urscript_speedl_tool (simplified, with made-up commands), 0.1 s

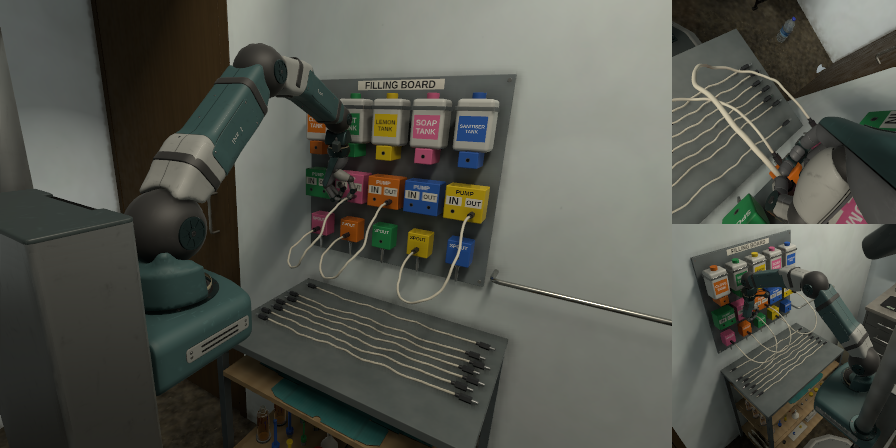R 46 241 1062, 61 79 -13, -69 60 42, 0, tips 18 36 106, 19 51 108, 6 45 62. Base. Camera 591, 1 28 96, 100 -3 0

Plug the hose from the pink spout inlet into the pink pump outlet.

speedl(in_tool([-0.044, 0.006, 0.016, -0.02, -0.07, -0.05]), a=5)
rq_move(255)
set_thumb([0.000, 0.000, 0.000])
set_index([0.000, 0.000, 0.000])
set_middle([0.000, 0.000, 0.000])
set_base([0.000, 0.000, 0.00])
